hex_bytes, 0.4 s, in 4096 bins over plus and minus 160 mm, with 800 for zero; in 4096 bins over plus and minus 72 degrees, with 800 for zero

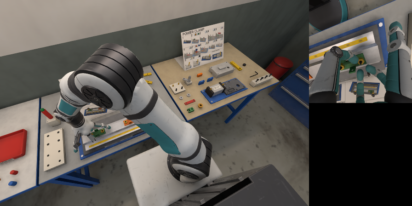R -352 724 286, 0 100 0, -66 0 75, 26, tips 0 -21 132, 100 -32 140, 12 17 132, -13 17 132, -96 -31 141. Base. Head -23 55. Camera 818, 0 82 57, 100 0 0

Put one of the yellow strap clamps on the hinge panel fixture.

8027FC7C38017FE7F2D4A8008008008597E27B580080080080F7FB80076A7CF78D800800800800800
